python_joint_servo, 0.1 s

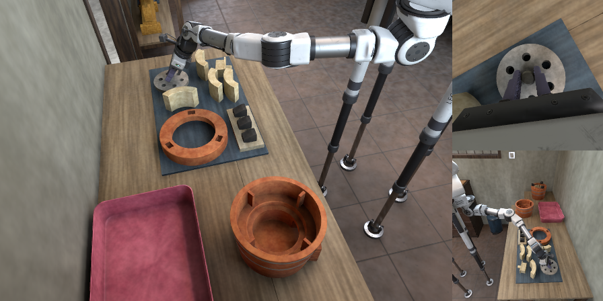R joints 40 89 104 54 109 57 -56, 598 -699 44, 37 -40 -84, -73 -68 0, 25. Torso joints 593. Base. Camera 1158 250 834, -43 -49 -76, -71 70 -5
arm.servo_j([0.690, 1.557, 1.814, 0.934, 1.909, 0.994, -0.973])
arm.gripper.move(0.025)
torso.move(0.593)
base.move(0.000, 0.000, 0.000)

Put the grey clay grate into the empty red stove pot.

arm.servo_j([0.670, 1.598, 1.794, 0.969, 1.890, 1.030, -0.967])
arm.gripper.move(0.000)
